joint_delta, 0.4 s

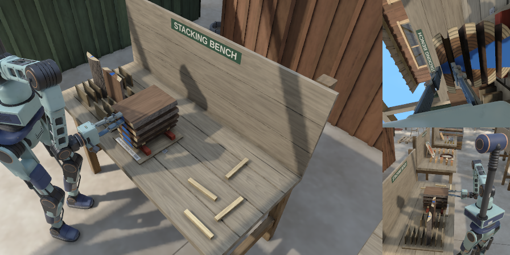R joints 27 67 -8 120 98 99 -96, 482 24 213, 62 78 1, 1 0 -100, 31. Torso joints 449. Base. Camera 967 -941 1144, -11 72 -69, 99 16 1

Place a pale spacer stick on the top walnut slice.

R542477494492454467526500 B500500500
